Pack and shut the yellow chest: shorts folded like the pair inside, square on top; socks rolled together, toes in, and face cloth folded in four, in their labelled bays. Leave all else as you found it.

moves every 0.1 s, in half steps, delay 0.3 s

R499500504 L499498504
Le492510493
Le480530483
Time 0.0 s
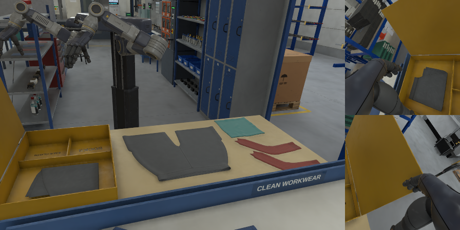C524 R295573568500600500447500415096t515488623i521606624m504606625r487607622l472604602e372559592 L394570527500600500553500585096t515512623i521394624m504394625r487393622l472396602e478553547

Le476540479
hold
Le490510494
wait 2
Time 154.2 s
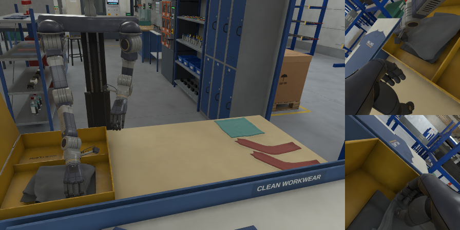C524 R408694454509595470536469412014t514533624i521562625m504562625r488563622l473564609e360622555 L429654543500600500514500599049t515485624i521421625m504421626r488420622l472419610e425635638

R512504513
R514504515t502495501
R514504515
R512506516
R511506515500500500500
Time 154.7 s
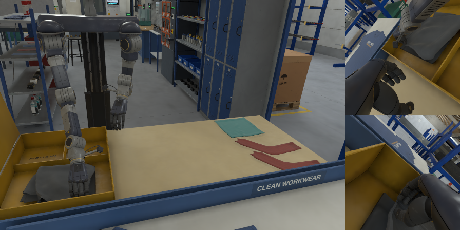C524 R411694456510595470536469412015t515532624i521562625m504562625r488563622l473564609e363622556 L429654543500600500514500599049t515485624i521421625m504421626r488420622l472419610e425635638

R511506515t504494501
R509506514
R507506514
Rt505493502
Rt506493502
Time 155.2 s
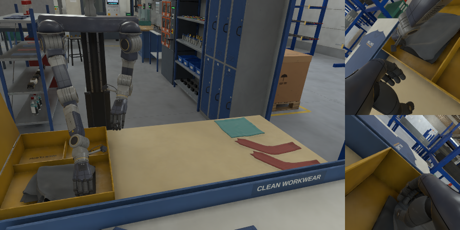C524 R415694458509595470536468412015t513533624i521562625m504562625r488563622l473564609e365621557 L429654543500600500514500599049t515485624i521421625m504421626r488420622l472419610e425635638

Rt506492502
hold
R500496503500500500500t507492502
R499486504
R499474510t506493501
R498464511t502497500
R498456509500500500500t496504499
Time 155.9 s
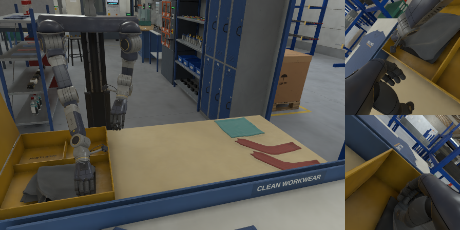C524 R416694458509595470536469412018t517529625i521562625m504562625r488563622l473564609e365622558 L429654543500600500514500599049t515485624i521421625m504421626r488420622l472419610e425635638

R496456507503500500500t495506499
R495460509504500501500t496506499
R491462511506500502500
R488460514506500502500
R484460518509500502500
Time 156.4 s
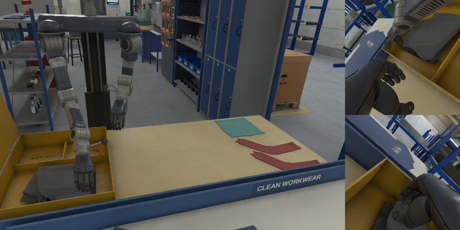C524 R415684460509595471536470412018t516529625i521562625m504562625r488563622l473564609e361627564 L429654543500600500514500599049t515485624i521421625m504421626r488420622l472419610e425635638

R479458524509500502500t499500500
R472460529509500502500
R470462532507500504500
R464464535506500502500
R460466540507500501500
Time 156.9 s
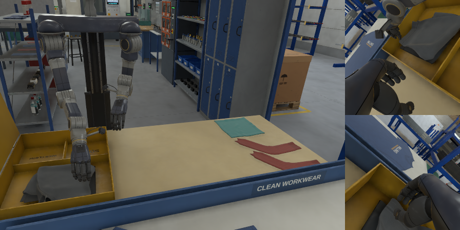C524 R411673465507597478537477410016t515531624i521562625m504562625r488563622l473564609e356630568 L429654543500600500514500599049t515485624i521421625m504421626r488420622l472419610e425635638

R458470543509500502500
R458474543507500504500
R456478544507500504500
R453482544509500502500
R455486543507500501500
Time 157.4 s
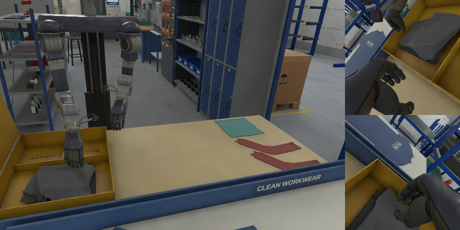C524 R401664476505599484537484409016t515531624i521562625m504562625r488563622l473564609e350634576 L429654543500600500514500599049t515485624i521421625m504421626r488420622l472419610e425635638

R458488543506500502500
R462492541506500502500
R466494536
R479496521
R493498508502500501500
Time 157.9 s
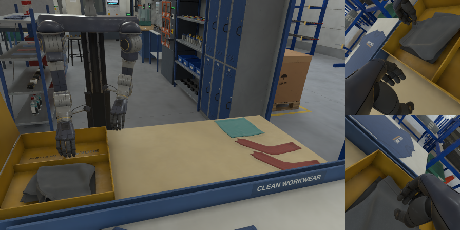C524 R389660488503599490537490408016t515531624i521562625m504562625r488563622l473564609e344636584 L429654543500600500514500599049t515485624i521421625m504421626r488420622l472419610e425635638

hold
hold
hold
hold
R499500502
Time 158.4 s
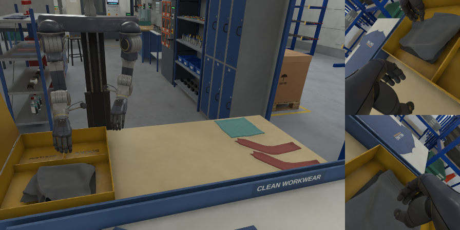C524 R385660492502600492537492408016t515531624i521562625m504562625r488563622l473564609e343637586 L429654543500600500514500599049t515485624i521421625m504421626r488420622l472419610e425635638

R497500500
hold
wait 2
R509502484498500499500
R519506466496500499500
R521512457493500499500
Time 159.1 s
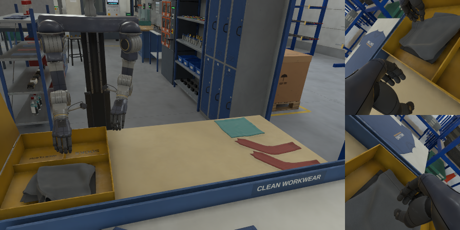C524 R385660491502600492537492408016t515531624i521562625m504562625r488563622l473564609e343637586 L429654543500600500514500599049t515485624i521421625m504421626r488420622l472419610e425635638

R524516454491500498500
R524520452491500498500
R524522452490500496500
R524526452490500496500e523490477
R524532454490500496500
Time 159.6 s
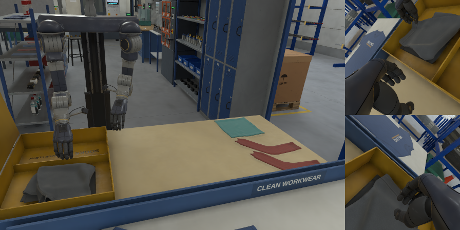C524 R390663480504599487537487408016t515531624i521562625m504562625r488563622l473564609e347635579 L429654543500600500514500599049t515485624i521421625m504421626r488420622l472419610e425635638

R524536457490500496500
R519540460490502496500
R516542463490502496500
R513542469490500496500
R511540475490500496500
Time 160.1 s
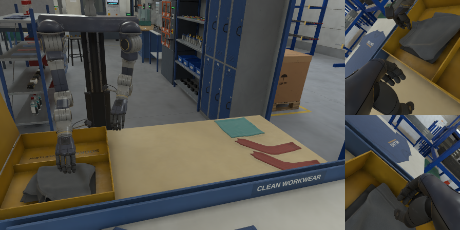C524 R397672467506598479537478410016t515531624i521562625m504562625r488563622l473564609e352632572 L429654543500600500514500599049t515485624i521421625m504421626r488420622l472419610e425635638

R510540479491500498500
R509542484
R508542488
R505540491498500499500
R502536494
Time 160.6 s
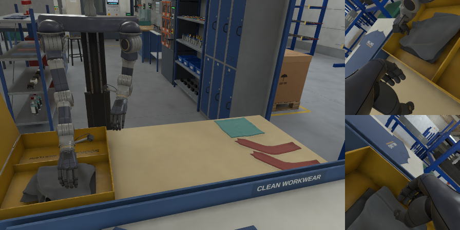C524 R400684458509595471536470412016t515531624i521562625m504562625r488563622l473564609e355629566 L429654543500600500514500599049t515485624i521421625m504421626r488420622l472419610e424635638

R501520498
R500504500
hold
hold
hold
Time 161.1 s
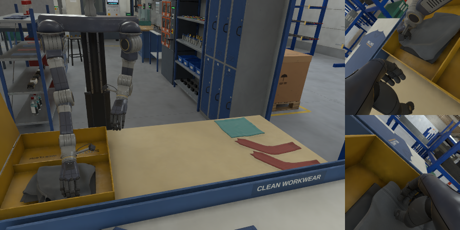C524 R402693456509595471536469412016t515531624i521562625m504562625r488563622l473564609e357627561 L429654543500600500514500599049t515485624i521421625m504421626r488420622l472419610e424635638

R500504500
R501510498
R501510498
R500514500
Rt501500500
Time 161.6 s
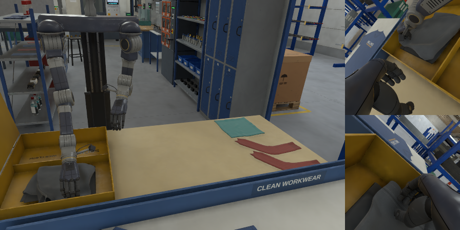C524 R402694456509595470536469412016t515531624i521562625m504562625r488563622l473564609e358626560 L429654543500600500514500599049t515485624i521421625m504421626r488420622l472419610e424635638

R497514500
hold
Rt502498501
R497514503
hold
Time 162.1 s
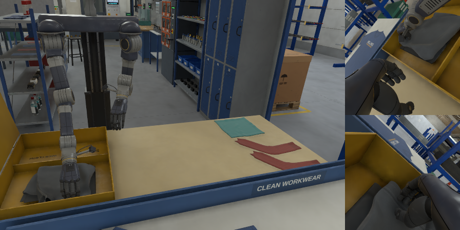C524 R402694455509595470536469412015t514532624i521562625m504562625r488563622l473564609e359624558 L429654544500600500514500599049t515485624i521421625m504421626r488420622l472419610e425635638

hold
R499514504
R503514508t502497502
R508516509
R509516511
R512516513t506497501
R514516515
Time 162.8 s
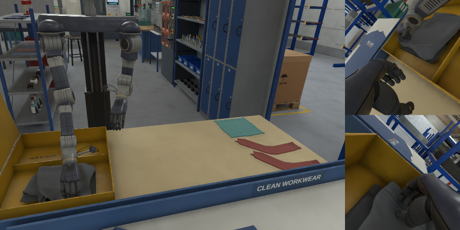C524 R403694455509595470536469412015t512532624i521562625m504562625r488563622l473564609e360624559 L429654544500600500514500599049t515485624i521421625m504421626r488420622l472419610e425635638

R515516516t510495501
R517516517t510494502
R515516519t511493502
R514516517t512492502
R512516516t512490503
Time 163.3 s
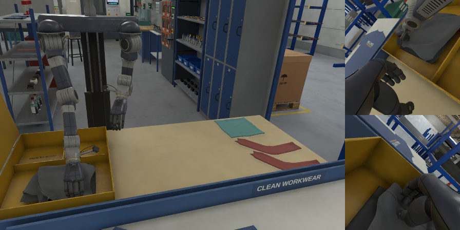C524 R406695457509595470536469412012t510535623i521562625m504562625r488563622l473564609e364623560 L429654543500600500514500599049t515485624i521421625m504421626r488420622l472419610e425635638

R512516516t512489503
R508518515t512488503
R505518515t513487503
Rt513486503
Rt513485503
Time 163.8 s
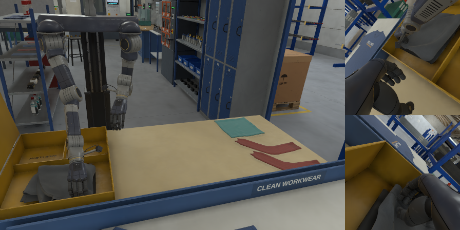C524 R409695458509595469536468412012t513536623i521562625m504562625r488563622l473564609e368622561 L429654543500600500514500599049t515485624i521421625m504421626r488420622l472419610e425635638

Rt513485503
Rt513484503
Rt513484503
Rt513483502
Rt512483502
R500518516t512482502
R498514517t511482503
R498512517
Rt508483503
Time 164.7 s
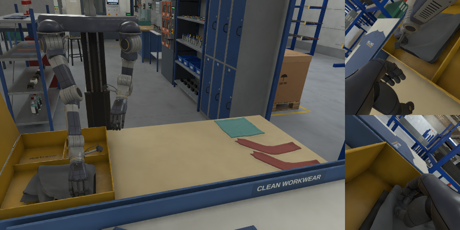C524 R410694458509595469536468412014t517533623i521562625m504562625r488563622l473564609e368622561 L429654543500600500514500599049t515485624i521421625m504421626r488420622l472419610e425635638

R497514516t506484502
R497512516t505484502
Rt503484502
Rt502485502
Rt500485502
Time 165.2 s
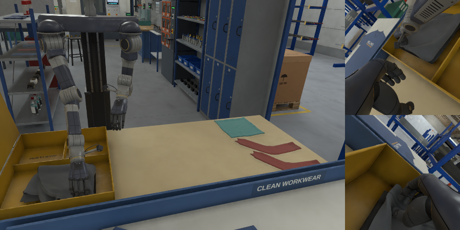C524 R410694458510595470536468412017t521530624i521562625m504562625r488563622l473564609e367623562 L429654543500600500514500599049t515485624i521421625m504421626r488420622l472419610e425635638

Rt499485502
Rt499486502
Rt498486502
R491512511t497486502
R486512509
R481514507t496487502
R479514506t495488502
R478512504t493489502
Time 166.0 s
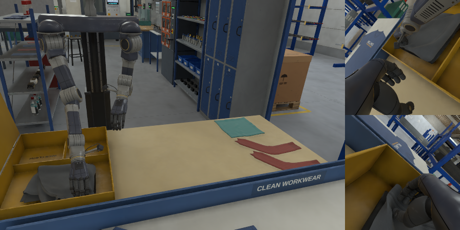C524 R410694459510595470536468412018t519529625i521562625m504562625r488563622l473564609e366624563 L429654543500600500514500599049t515485624i521421625m504421626r488420622l472419610e425635638

R475512502t492489501
R473514500t491490501
R475512502t491491500
R475512502t491492500
R477512502t492493500
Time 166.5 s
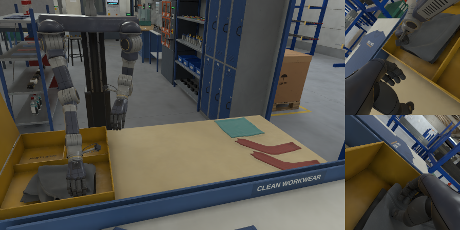C524 R407693458510595470536468412019t519528626i521562625m504562625r488563622l473564609e362625562 L429654544500600500514500599049t515485624i521421625m504421626r488420622l472419610e425635638

R480510501t492494500
R482510503
Rt494495501
hold
Rt496496501
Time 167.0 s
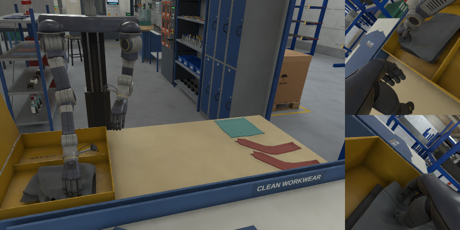C524 R403693457510595470536469412019t514528625i521562625m504562625r488563622l473564609e358627562 L429654543500600500514500599049t515485624i521421625m504421626r488420622l472419610e425635638

R493510505
R499498502500500500500t497496500
R496490502t497497500
R493482505t499498499
R493468508499500502500t501500499
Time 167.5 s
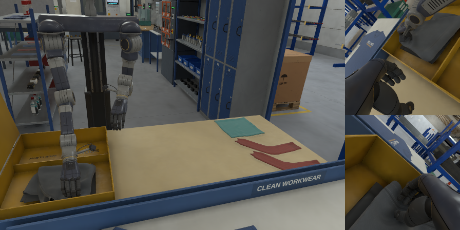C524 R402693457510595470536469412019t512528625i521562625m504562625r488563622l473564609e358627562 L429654543500600500514500599049t515485624i521421625m504421626r488420622l472419610e425635638

R498456509t503503499
R498454509502500501500t503504500
R496456510504498501500t503504500
R493456515506496502500
R484456521507496504500
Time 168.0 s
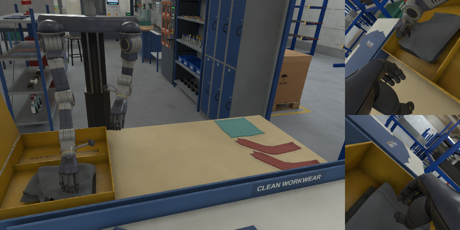C524 R401685458509595471536469412018t513529624i521562625m504562625r488563622l473564609e356629567 L429654543500600500514500599049t515485624i521421625m504421626r488420622l472419610e424635638

R478458528507496504500
R474460536507494504500
R470464543507494504500
R468466546506496502500
R466472545506496502500
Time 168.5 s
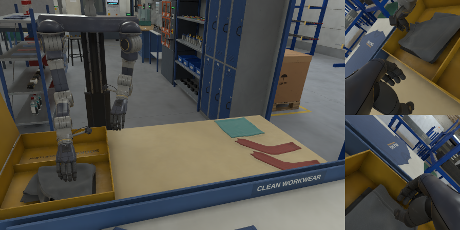C524 R396673465507597477540476412016t515531625i521562625m504562625r488563622l473564609e352632572 L429654543500600500514500599049t515485624i521421625m504421626r488420622l472419610e425635638

R465478544506496502500
R466484542505498504500
R470488540505498504500
R481492528
R492496512
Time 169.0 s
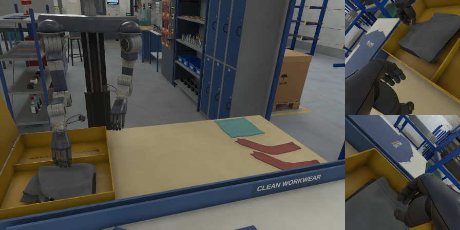C524 R387666477505598482544482412016t515531625i521562625m504562625r488563622l473564609e346635580 L429654543500600500514500599049t515485624i521421625m504421626r488420622l472419610e425635638

hold
hold
hold
R506504484
R513510466497502497500
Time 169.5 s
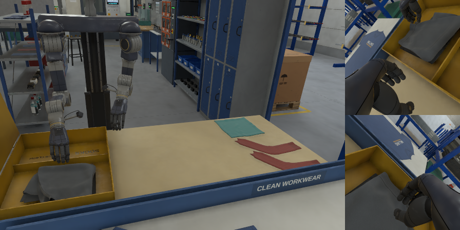C524 R385665481504599483545483412016t515531625i521562625m504562625r488563622l473564609e345636583 L429654543500600500514500599049t515485624i521421625m504421626r488420622l472419610e425635638

R517516456495504496500
R517522453497506497500
R518526449495506496500
R518530449494504498500
R517534453494504498500
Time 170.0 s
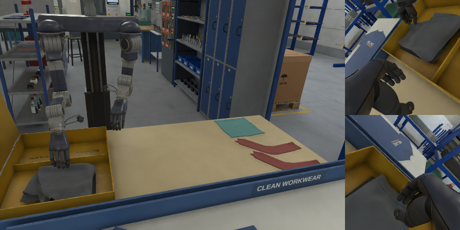C524 R388669471505598482542481411016t515531625i521562625m504562625r488563622l473564609e348634576 L429654543500600500514500599049t515485624i521421625m504421626r488420622l472419610e425635638

R517538456494506498500
R514542459495506496500
R513542464495504496500
R511544469
R508544475
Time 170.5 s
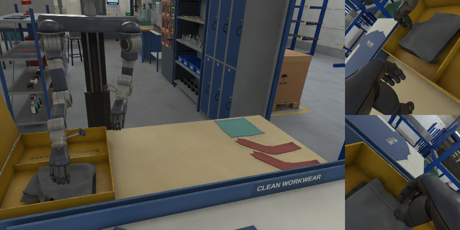C524 R393680458507597477537476410016t515531625i521562625m504562625r488563622l473564609e353630566 L429654543500600500514500599049t515485624i521421625m504421626r488420622l472419610e424635638

R506540481
R503536487
R501522493
hold
hold
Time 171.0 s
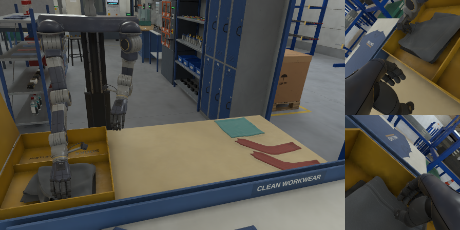C524 R395691451508597476536475410016t515531625i521562625m504562625r488563622l473564609e356624555 L429654543500600500514500599049t515485624i521421625m504421626r488420622l472419610e424635638

hold
hold
hold
R494498500
R490498499
R487498499
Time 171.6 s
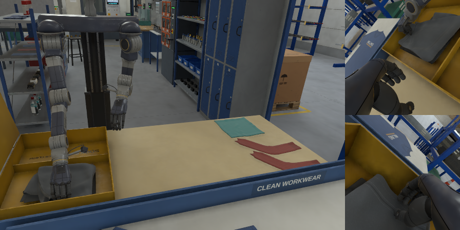C524 R395692450508597476536475410016t515531625i521562625m504562625r488563622l473564609e356623554 L429654543500600500514500599049t515485624i521421625m504421626r488420622l472419610e424635638

R484498500
R484498497
R484498497497500500500
R483496496
R481498497
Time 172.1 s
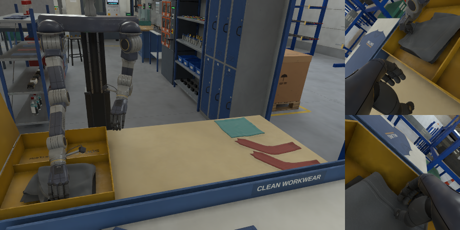C524 R392692450508597476536475410016t515531625i521562625m504562625r488563622l473564609e354623554 L429654543500600500514500599049t515485624i521421625m504421626r488420622l472419610e424635638

R483498496
R481498497
R480496496
R480498496
R480498496
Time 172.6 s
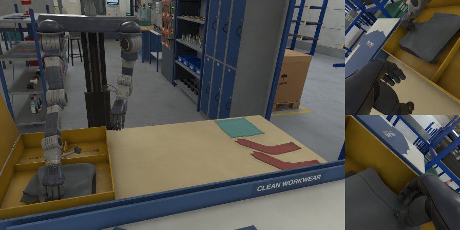C524 R387692448508597475536474411016t515531625i521562625m504562625r488563622l473564609e351624553 L429654543500600500514500599049t515485624i521421625m504421626r488420622l472419610e424635638

R479498497
R477498496
R476500495
R473498492
R471498493
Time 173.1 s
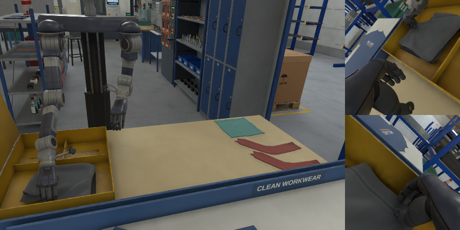C524 R382692446508597475536474411016t515531625i521562625m504562625r488563622l473564609e348624552 L429654543500600500514500599049t515485624i521421625m504421626r488420622l472419610e424635638

R470500495
R473500495
R473500495t499500500
R473500495
R476498495
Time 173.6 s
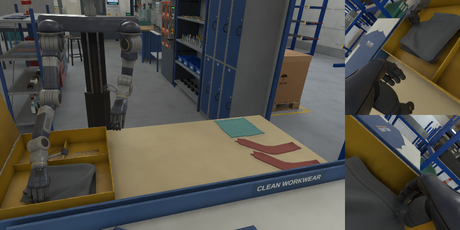C524 R374693444508597475536474411016t516531625i521562625m504562625r488563622l473564609e344623550 L429654543500600500514500599049t515485624i521421625m504421626r488420622l472419610e424635638

R480498496
R481498497t498500500
R486498498
R490498499
R494496500
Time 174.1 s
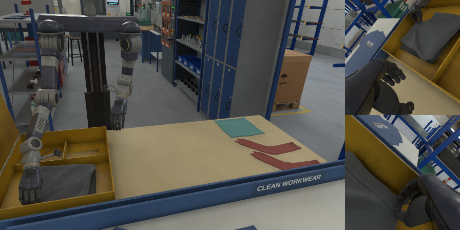C524 R368693442508597475536474411016t516531624i521562625m504562625r488563622l473564609e341621548 L429654543500600500514500599049t515485624i521421625m504421626r488420622l472419610e424635638

R495492503
R495488506
R496486507
R498482509
R498480509t501500500
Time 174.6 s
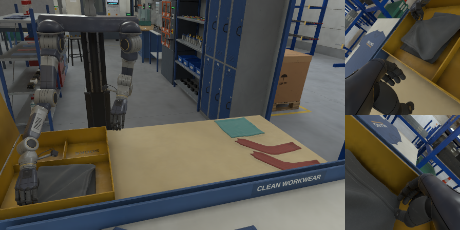C524 R365692441508597475536474411016t515531625i521562625m504562625r488563622l473564609e340622549 L429654543500600500514500599049t515485624i521421625m504421626r488420622l472419610e424635638

R496480510
R498478509
R498478509
R498478509
R496478510
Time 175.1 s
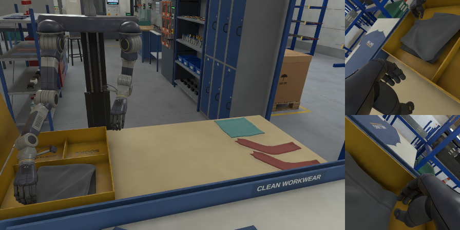C524 R364688443508597475536474411016t515532624i521562625m504562625r488563622l473564609e340625553 L429654543500600500514500599049t515485624i521421625m504421626r488420622l472419610e424635638

R496480510
R498482509
hold
R500496503
hold
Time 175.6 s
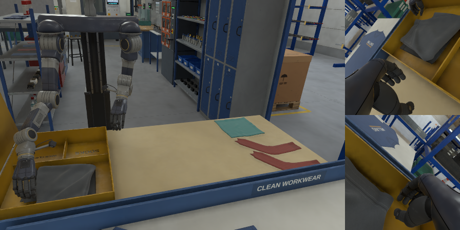C524 R363682445508597475536474411016t515532624i521562625m504562625r488563622l473564609e339627557 L429654543500600500514500599049t515485624i521421625m504421626r488420622l472419610e424635638

hold
hold
R506484511496492502500t500496500i500504500m500504500r500504500l500504500
R511470520493484505500t500488500i500512500m500512500r500510500l500512500
R513466525493480505500r500510500
R516464524493478505500r500508500l500507500
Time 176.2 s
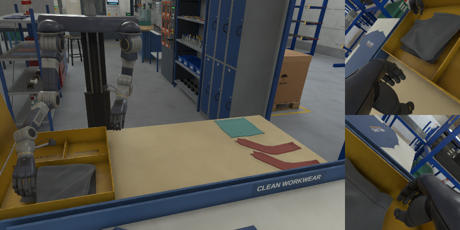C524 R364680446508596474539473412018t515531624i521563625m504563625r488564622l473565609e339628558 L429654543500600500514500599049t515485624i521421625m504421626r488420622l472419610e424635638

R517462526492476506500
R520462526491474508500
R522464524491472508500
R524466524491470508500
R526470522491468508500
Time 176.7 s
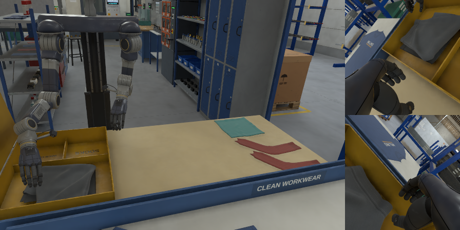C524 R368671452508595468558470424039t515520624i521574625m504574625r488575622l472576609e337630563 L429654543500600500514500599049t515485624i521421625m504421626r488420622l472419610e425635638

R528476519491468508500
R532480515491468511500
R534482513489468512500
R534484513488468514500
R536486513488468514500
